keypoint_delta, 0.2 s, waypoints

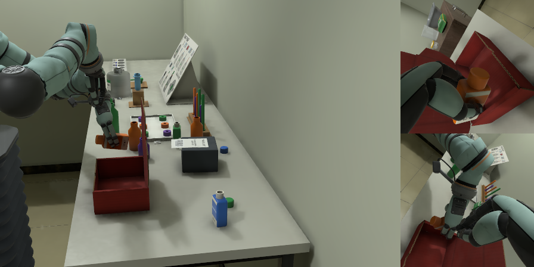R -273 342 1194, 1 100 -1, 17 0 98, 0, tips 12 35 103, 18 42 105, 4 41 105. L -253 481 1263, 27 96 10, -34 0 94, 23, tips 13 -21 105, 17 -57 105, 4 -57 105. Base. Camera 1383, 0 34 94, 100 0 0

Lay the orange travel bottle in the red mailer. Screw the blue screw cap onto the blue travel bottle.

R500501498500500502500499502t501503499i499498499m499500500 L501523472555482485536482510t501488497i500509498m500505498 B500501499
